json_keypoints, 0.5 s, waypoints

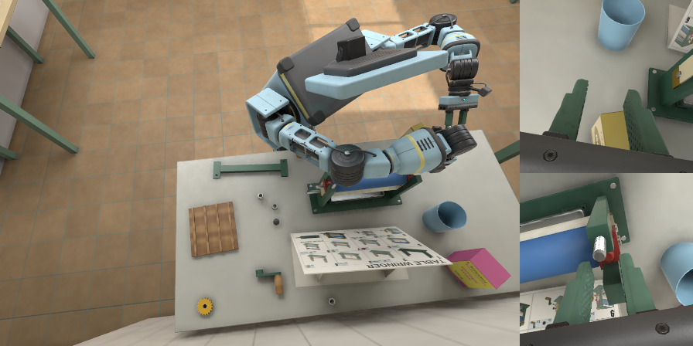R 509 55 1109, 1 0 -100, 51 86 0, 26. L 480 283 1125, 66 -38 -64, -50 -87 0, 36. Base. Camera 473 -591 1962, -31 21 -93, 59 81 -2
{"right": {"points": [507.7, 55.8, 1229.5, 497.5, 35.5, 1109.4, 520.9, 75.5, 1109.6]}, "left": {"points": [400.0, 328.8, 1202.6, 465.6, 258.4, 1125.6, 493.5, 307.2, 1125.4]}, "base": [0.0, 0.0, 0.000]}

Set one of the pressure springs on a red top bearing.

{"right": {"points": [482.5, -21.1, 1308.1, 481.9, -51.7, 1187.5, 518.4, 2.4, 1191.4]}, "left": {"points": [399.8, 328.9, 1203.0, 464.2, 257.8, 1125.6, 492.7, 306.2, 1125.2]}, "base": [-0.1, -0.4, 0.000]}
